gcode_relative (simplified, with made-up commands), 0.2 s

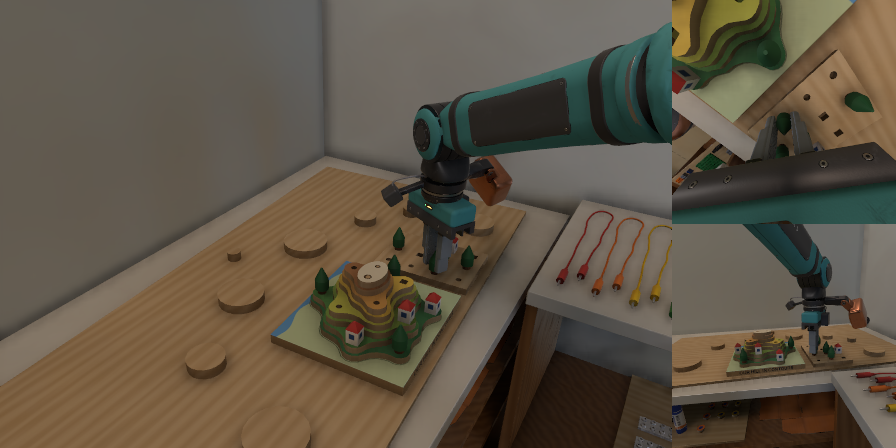R 731 -157 5, 0 0 -100, 100 -7 0, 20. Camera 184 407 503, 73 -49 -49, -56 -83 -1

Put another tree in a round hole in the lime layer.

G91 G1 X-0.1 Y-0.5 Z3.8 A0.0 B0.0 C0.0 S16.1
